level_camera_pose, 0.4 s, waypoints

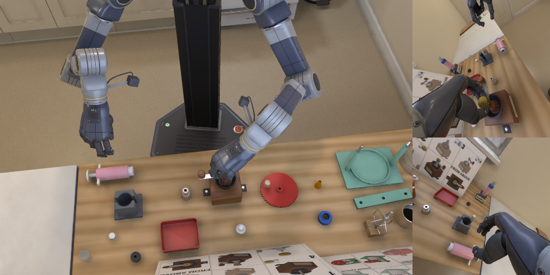R -286 928 545, 0 100 0, -3 0 -100, 32, tips 15 23 124, 23 70 125, 6 70 125, -10 40 66, -21 39 60. L 37 985 491, 1 100 0, 92 -1 39, 20, tips 14 -29 124, 23 -64 125, 6 -64 125, -10 -41 57, -22 -41 52. Base. Camera 1929, -2 85 52, 100 2 0
R428732386500600500497500400032t500500500i500500500m500500500r500500500l500500500 L509746373501600500592499539020t500500500i500500500m500500500r500500500l500500500 B500500500

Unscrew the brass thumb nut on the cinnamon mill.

L509746373500600500528500596006t503484495i499506498m499508497r500499499l500499499
